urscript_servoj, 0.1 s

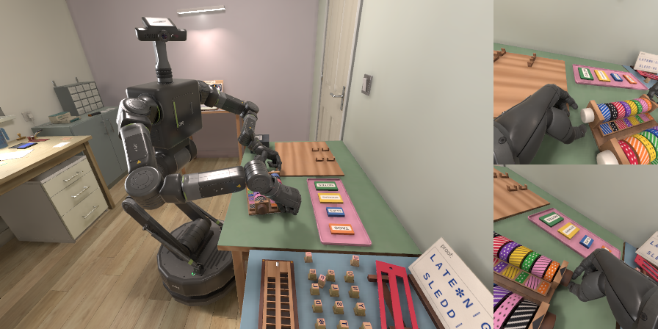R joints 58 43 -56 80 74 -54 7, 582 -198 40, -11 23 -97, 91 42 0, 0, tips 15 37 124, 16 57 125, 6 44 73, -10 41 65, -21 39 58. L joints 55 46 -87 120 -3 -57 141, 466 58 39, 31 -69 -65, -91 -42 0, 22, tips 15 -21 124, 15 -73 126, 6 -44 74, -10 -40 66, -22 -39 60. Torso joints 262. Base. Camera 699 -814 547, -34 82 -46, 93 35 -6
servoj([1.0108, 0.7432, -0.9837, 1.4026, 1.2971, -0.9499, 0.1161]) # right
rq_move(255) # right
set_thumb([0.015, 0.037, 0.124]) # right
set_index([0.016, 0.057, 0.125]) # right
set_middle([0.006, 0.044, 0.073]) # right
set_ring([-0.010, 0.041, 0.065]) # right
set_little([-0.021, 0.039, 0.058]) # right
servoj([0.9578, 0.7988, -1.5214, 2.0970, -0.0600, -0.9900, 2.4523]) # left
rq_move(196) # left
set_thumb([0.015, -0.021, 0.124]) # left
set_index([0.015, -0.073, 0.126]) # left
set_middle([0.006, -0.044, 0.074]) # left
set_ring([-0.010, -0.040, 0.066]) # left
set_little([-0.022, -0.039, 0.060]) # left
set_torso([0.262])
set_base([0.000, 0.000, 0.0000])

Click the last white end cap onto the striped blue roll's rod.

servoj([1.0105, 0.7426, -0.9838, 1.4015, 1.2973, -0.9495, 0.1153]) # right
set_thumb([0.016, 0.037, 0.124]) # right
set_index([0.016, 0.057, 0.126]) # right
set_middle([0.006, 0.043, 0.073]) # right
set_little([-0.021, 0.040, 0.058]) # right
servoj([0.9759, 0.7849, -1.5402, 2.0883, -0.0593, -0.9965, 2.4651]) # left
set_thumb([0.015, -0.021, 0.125]) # left
set_index([0.015, -0.072, 0.126]) # left
set_middle([0.006, -0.043, 0.074]) # left
set_little([-0.021, -0.039, 0.059]) # left
set_base([0.000, 0.000, -0.0005])
